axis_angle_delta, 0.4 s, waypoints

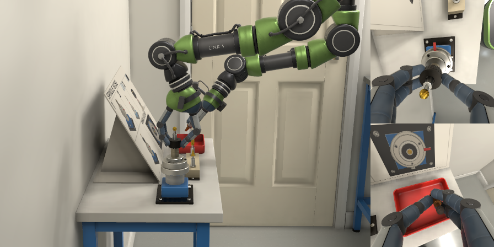R 527 -323 88, 52 -37 -77, -37 -91 19, 0, tips 0 -7 145, 12 7 146, -12 10 147. L 628 71 157, 17 -6 -98, -94 30 -18, 23, tips 0 20 144, 12 -20 146, -12 -20 146. Base. Camera 789 1486 626, -13 -95 -28, -99 13 0

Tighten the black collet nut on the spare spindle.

right position: 0.0 0.0 0.0; thumb: 0.0 0.4 -0.2; index: 0.0 -0.2 -0.1; middle: 0.0 -0.6 -0.2
left position: 0.2 0.2 0.0; rotation: 0.00 0.00 -1.00 61.0; gripper: 0.9; thumb: 0.0 -3.3 -1.8; index: 0.0 2.8 -1.3; middle: 0.0 2.7 -1.2
base: 0.0 0.0 0.0
